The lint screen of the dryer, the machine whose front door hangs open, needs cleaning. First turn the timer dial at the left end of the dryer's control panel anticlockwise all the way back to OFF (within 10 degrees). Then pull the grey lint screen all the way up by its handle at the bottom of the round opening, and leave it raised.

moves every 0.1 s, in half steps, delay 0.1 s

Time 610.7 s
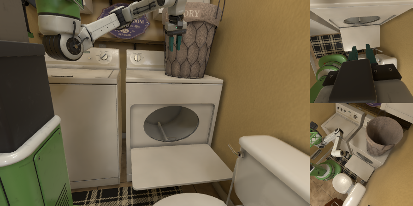C519 R524499464509590542595480522028e450460486

R463516609524494503500e449510531
R463514609524494505500
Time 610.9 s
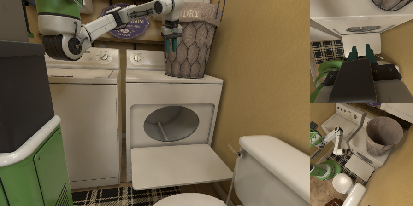C519 R521501472507588548595480523028e444460490

R461514609524494505500
R460512611524494505500
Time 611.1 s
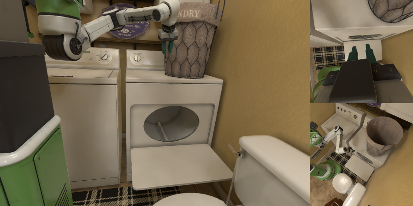C519 R517503484505583555595479523028e439461493

R458512610523494506500
R459510608521494508500
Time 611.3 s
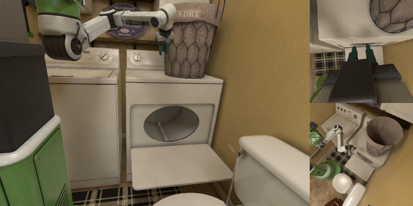C519 R512504499501577563595479523028e433462495

R459508606521494508500
R457506608521496508500e459510514
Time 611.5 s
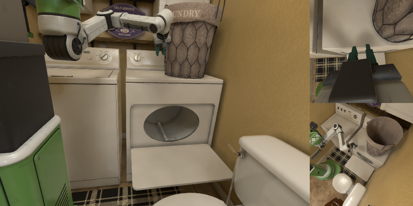C519 R507505510498572569595480524028e428462497

R457506608521496508500
R457508608520496510500
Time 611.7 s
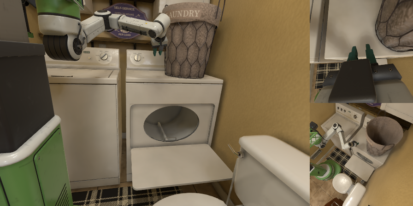C519 R503506521494567574595481524028e424462498

R457506606519498510500
R455504605516500511500
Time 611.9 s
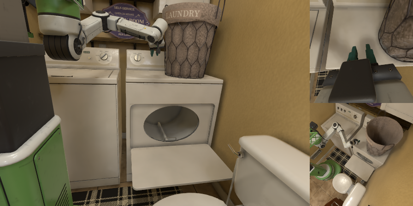C519 R499507530492563578595483524028e420463499

R455504605516500511500
R457504606516500511500
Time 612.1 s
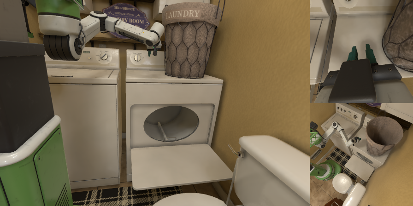C519 R493507544488556582596486523028e416464500

R457504606514500511500e470534517
R456502603512502512500e470548521
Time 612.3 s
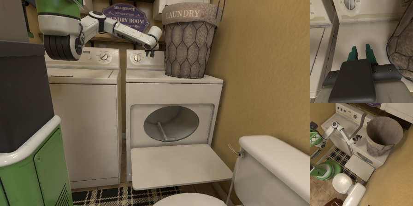C519 R489508555486551585597489523028e413465500

R456504603510504512500
R456502603510504512500
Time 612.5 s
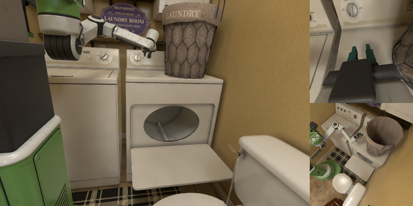C519 R484508566484547587597493522028e410470503

R458502604508504512500
R458504604506506513500
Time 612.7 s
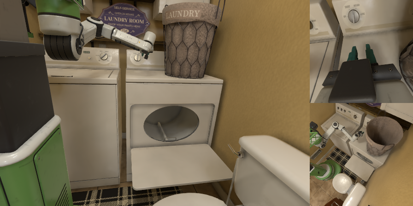C519 R479509577483544588598496521028e408472503

R456504603504508513500
R456504603502510513500
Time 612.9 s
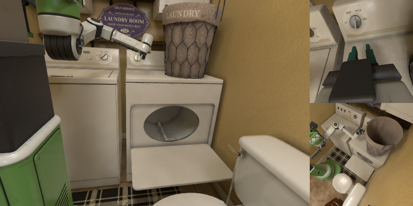C519 R475509588483542589598501519028e406473504

R461504596500510512500
R465504585500508512500
